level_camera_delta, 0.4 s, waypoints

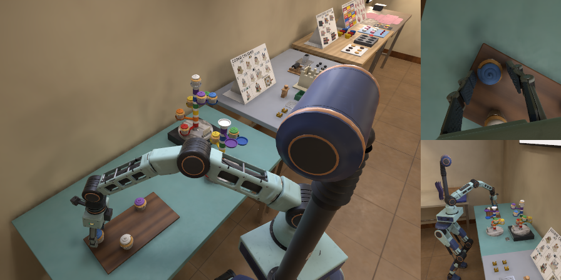R -397 948 542, -21 98 1, 2 0 100, 66. Base. Camera 996, 3 64 76, 100 -4 0

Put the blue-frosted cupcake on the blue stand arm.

R500500500500500500479 B500500500
